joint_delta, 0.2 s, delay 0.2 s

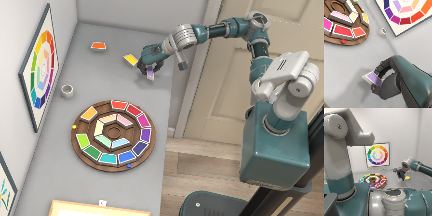R joints 77 84 -68 125 71 -67 19, 474 -303 71, 7 -20 -98, 94 35 0, 20, tips 15 28 124, 24 63 125, 6 62 125, -10 42 56, -22 42 51. Torso joints 573. Base. Camera 359 693 1181, 2 -60 -80, -98 -19 11

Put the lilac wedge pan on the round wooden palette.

R608297398558389339795485t501517495i499492497m499491497r500500501l500500500 T499 B500500500
